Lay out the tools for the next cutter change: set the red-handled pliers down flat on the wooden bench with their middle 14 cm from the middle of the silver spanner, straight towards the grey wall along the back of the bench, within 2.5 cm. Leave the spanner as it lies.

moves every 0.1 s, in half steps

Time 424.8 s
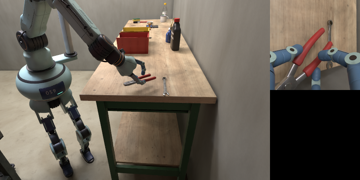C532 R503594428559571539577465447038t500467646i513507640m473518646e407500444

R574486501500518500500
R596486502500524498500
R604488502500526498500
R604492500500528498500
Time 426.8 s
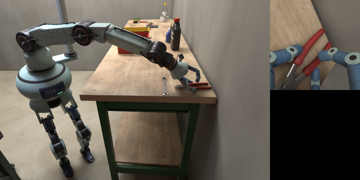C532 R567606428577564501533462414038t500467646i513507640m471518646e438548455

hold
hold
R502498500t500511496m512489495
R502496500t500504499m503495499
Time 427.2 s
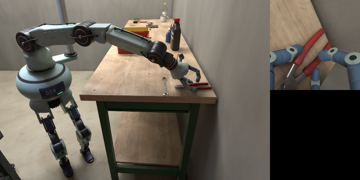C532 R567606428577564501533462414039t500467646i513507640m472518646e438549455

R502496500t500499500i501501500m499500500
R502496500t500497500i503502500m497501500
R502496500t500495500i505503501m496502500
R502496500t500487500i520511505m489506500
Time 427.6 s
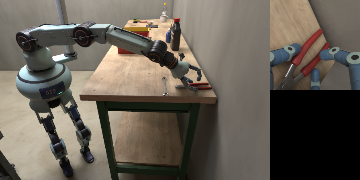C532 R568605428577564501533462414047t500462646i516510641m467520647e439550455

R502492500t500491500i521512505m492504500
R500486500t500495500i518510504m495502500
R500476500i510506502
R498466500i505503501
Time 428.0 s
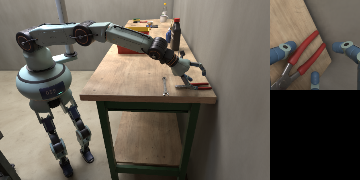C532 R568601428577564501533462414073t500455646i537521646m461523647e439549456

R494444502500500504500
R488424504500500508500
R480416506500500512500
R472420507500500514500i501500500
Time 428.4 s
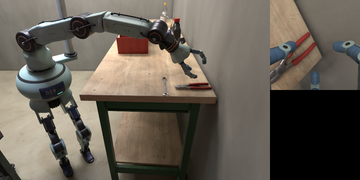C532 R565587429573568501535463414074t500455646i538522646m461523647e437540456

R468428509500500516500
R464440511500500518500
R468452509500500518500
R474468509500500514500
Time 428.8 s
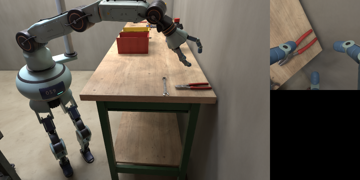C532 R557573431563577501540468414074t500455646i539522646m461523647e435533458

R484486504500500508500
hold
hold
hold
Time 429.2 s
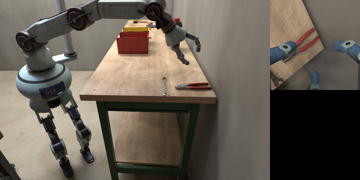C532 R556572432562579501540469414074t500455646i539522646m461523647e435531458

hold
hold
hold
hold
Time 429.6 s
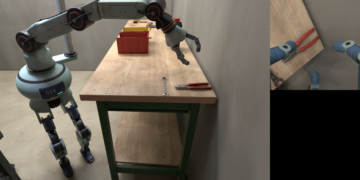C532 R556572432562579501540469414074t500455646i539522646m461523647e435531458

hold
